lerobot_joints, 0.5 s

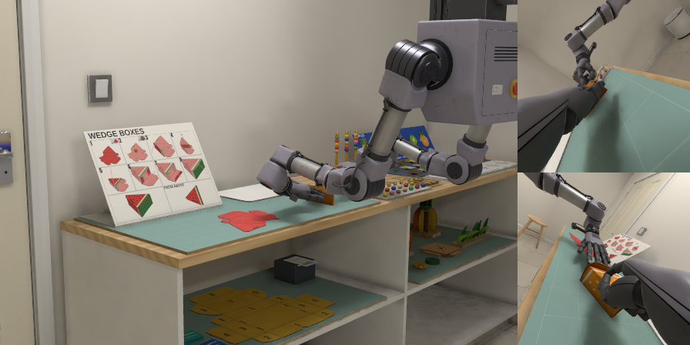R joints 16 5 92 60 -80 -63, 540 -126 838, 16 37 -91, 36 84 40, 0, tips 33 78 95, 27 111 121, 5 40 64, -11 37 59, -27 36 54. L joints 20 -2 81 55 -84 -92, 547 74 801, 29 -35 -89, 4 94 -35, 28, tips 56 -104 74, 30 -141 100, 5 -153 103, -20 -145 97, -44 -120 88. Torso joints 453. Base. Camera -944 1649 1297, 72 -67 -17, -68 -73 0
{"right_j1.pos": 16.3, "right_j2.pos": 5.2, "right_j3.pos": 91.7, "right_j4.pos": 59.9, "right_j5.pos": -79.9, "right_j6.pos": -62.7, "right_grip.pos": 0, "right_thumb_x.pos": 33.0, "right_thumb_y.pos": 77.9, "right_thumb_z.pos": 94.7, "right_index_x.pos": 26.5, "right_index_y.pos": 110.6, "right_index_z.pos": 120.7, "right_middle_x.pos": 5.0, "right_middle_y.pos": 40.5, "right_middle_z.pos": 64.2, "right_ring_x.pos": -11.2, "right_ring_y.pos": 37.0, "right_ring_z.pos": 59.0, "right_little_x.pos": -26.8, "right_little_y.pos": 36.0, "right_little_z.pos": 54.5, "left_j1.pos": 20.3, "left_j2.pos": -2.2, "left_j3.pos": 80.9, "left_j4.pos": 55.4, "left_j5.pos": -83.6, "left_j6.pos": -92.4, "left_grip.pos": 29, "left_thumb_x.pos": 55.8, "left_thumb_y.pos": -103.7, "left_thumb_z.pos": 74.4, "left_index_x.pos": 29.9, "left_index_y.pos": -140.6, "left_index_z.pos": 100.5, "left_middle_x.pos": 5.0, "left_middle_y.pos": -153.0, "left_middle_z.pos": 102.9, "left_ring_x.pos": -20.2, "left_ring_y.pos": -145.4, "left_ring_z.pos": 97.1, "left_little_x.pos": -43.8, "left_little_y.pos": -120.1, "left_little_z.pos": 88.0, "t1.pos": 453.4, "forward.pos": 0.0, "left.pos": 0.0, "turn_left.pos": 0.0}

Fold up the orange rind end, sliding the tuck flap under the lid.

{"right_j1.pos": 16.2, "right_j2.pos": 4.4, "right_j3.pos": 91.7, "right_j4.pos": 57.5, "right_j5.pos": -81.1, "right_j6.pos": -62.6, "right_grip.pos": 0, "right_thumb_x.pos": 33.0, "right_thumb_y.pos": 77.6, "right_thumb_z.pos": 94.9, "right_index_x.pos": 25.6, "right_index_y.pos": 100.3, "right_index_z.pos": 124.5, "right_middle_x.pos": 5.0, "right_middle_y.pos": 40.3, "right_middle_z.pos": 64.8, "right_ring_x.pos": -11.0, "right_ring_y.pos": 37.1, "right_ring_z.pos": 58.9, "right_little_x.pos": -26.7, "right_little_y.pos": 35.8, "right_little_z.pos": 54.6, "left_j1.pos": 17.4, "left_j2.pos": -2.8, "left_j3.pos": 86.2, "left_j4.pos": 55.4, "left_j5.pos": -79.3, "left_j6.pos": -95.5, "left_grip.pos": 32, "left_thumb_x.pos": 55.7, "left_thumb_y.pos": -103.7, "left_thumb_z.pos": 74.3, "left_index_x.pos": 30.2, "left_index_y.pos": -143.3, "left_index_z.pos": 96.5, "left_middle_x.pos": 5.0, "left_middle_y.pos": -158.4, "left_middle_z.pos": 95.1, "left_ring_x.pos": -20.1, "left_ring_y.pos": -145.5, "left_ring_z.pos": 96.2, "left_little_x.pos": -43.9, "left_little_y.pos": -121.4, "left_little_z.pos": 85.7, "t1.pos": 453.0, "forward.pos": -0.1, "left.pos": 0.0, "turn_left.pos": 0.0}
